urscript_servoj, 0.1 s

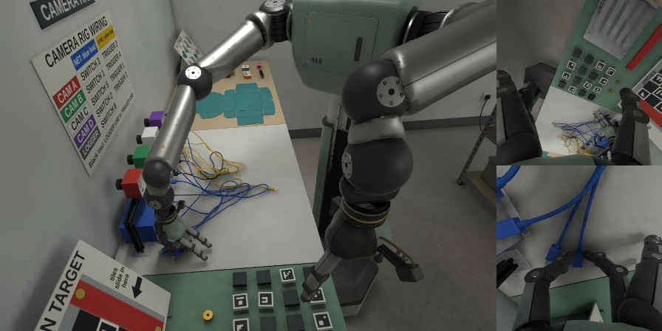R joints 75 14 -115 41 -59 11 4, 646 -219 19, 0 0 -100, -49 87 0, 11, tips 0 -15 144, 23 96 134, 0 13 146, -23 96 135. L joints 120 30 -131 80 -70 29 -69, 622 279 336, 1 0 -100, 90 -43 1, 126, tips 0 76 145, 23 -101 131, 0 -74 146, -23 -103 129. Torso joints 810. Base. Camera 923 345 791, -59 -52 -62, -63 78 -5
servoj([1.3117, 0.2422, -2.0147, 0.7120, -1.0364, 0.1976, 0.0745]) # right
rq_move(233) # right
set_thumb([0.000, -0.015, 0.144]) # right
set_index([0.023, 0.096, 0.134]) # right
set_middle([0.000, 0.013, 0.146]) # right
set_ring([-0.023, 0.096, 0.135]) # right
servoj([2.1030, 0.5301, -2.2817, 1.4027, -1.2198, 0.5079, -1.2077]) # left
rq_move(0) # left
set_thumb([0.000, 0.076, 0.145]) # left
set_index([0.023, -0.101, 0.131]) # left
set_middle([0.000, -0.074, 0.146]) # left
set_ring([-0.023, -0.103, 0.129]) # left
set_torso([0.810])
set_base([0.000, 0.000, 0.0000])

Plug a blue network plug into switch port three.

servoj([1.3515, 0.2942, -1.9775, 0.8229, -1.0745, 0.1521, 0.1215]) # right
rq_move(255) # right
set_thumb([0.000, -0.003, 0.138]) # right
set_index([0.023, 0.089, 0.139]) # right
set_middle([0.000, -0.008, 0.136]) # right
set_ring([-0.023, 0.089, 0.139]) # right
servoj([2.1037, 0.5312, -2.2812, 1.4048, -1.2200, 0.5071, -1.2067]) # left
set_index([0.023, -0.103, 0.129]) # left
set_ring([-0.023, -0.103, 0.130]) # left
set_base([0.000, 0.000, 0.0002])
